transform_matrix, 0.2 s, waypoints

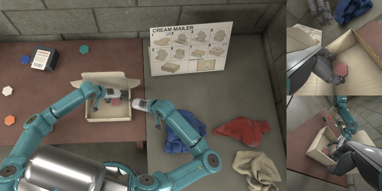R 465 -184 142, 31 4 -95, 18 98 10, 29, tips 15 25 124, 21 69 126, 4 69 126. L 515 -47 44, 0 0 -100, -37 93 0, 66, tips 15 -6 125, 21 -87 126, 4 -88 125. Base. Camera 96 -231 1384, 32 3 -95, 7 -100 0
right matrix: -0.935 0.180 0.307 0.465 0.201 0.979 0.039 -0.184 -0.294 0.099 -0.951 0.142; gripper: 0.029; thumb: 0.015 0.025 0.124; index: 0.021 0.069 0.126; middle: 0.004 0.069 0.126
left matrix: -0.930 -0.367 0.002 0.515 -0.367 0.930 0.002 -0.047 -0.003 0.002 -1.000 0.044; gripper: 0.066; thumb: 0.015 -0.006 0.125; index: 0.021 -0.087 0.126; middle: 0.004 -0.088 0.125
base: 0.000 0.000 0.000

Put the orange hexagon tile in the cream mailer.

right matrix: -0.934 0.180 0.307 0.465 0.201 0.979 0.039 -0.184 -0.294 0.099 -0.951 0.142
left matrix: -0.929 -0.370 0.002 0.503 -0.370 0.929 0.002 -0.043 -0.002 0.001 -1.000 0.092; gripper: 0.073; thumb: 0.015 -0.002 0.125; index: 0.021 -0.091 0.126; middle: 0.004 -0.092 0.125
